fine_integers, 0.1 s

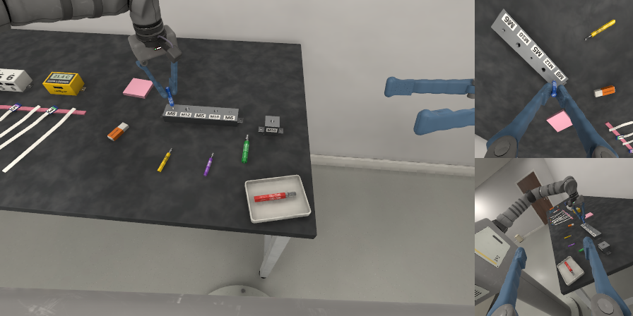R 387 -248 295, 9 98 -19, 92 -15 -35, 124. L 634 213 93, 0 0 -100, -56 83 0, 10. Camera 91 2 565, 56 2 -83, 3 -100 0
38742,-24783,29482,-15816,-9869,-9256,12400,63373,21344,9340,-9172,30041,-70,1019

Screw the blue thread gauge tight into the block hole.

38743,-24779,29484,-15815,-9869,-9256,12400,63372,21374,9337,-9044,30080,-70,2936
